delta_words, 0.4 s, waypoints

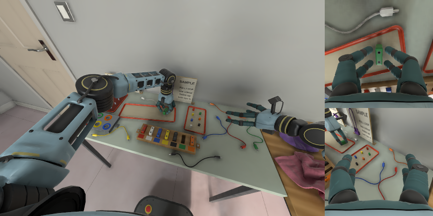R 351 362 332, -37 47 80, 91 0 41, 112, tips 19 -66 131, 19 66 131, -19 66 131, -19 -66 131. L 19 484 467, 0 100 0, 89 0 -45, 25, tips 19 20 131, 19 -21 131, -19 -21 131, -19 20 131. Base. Camera 515, 0 71 70, 100 0 0

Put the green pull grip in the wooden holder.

R right 0t500500500i500500500m500500500r500500500 L right 1 down 3 tipaway 0 close 1t500500500i500500500m500500500r500500500
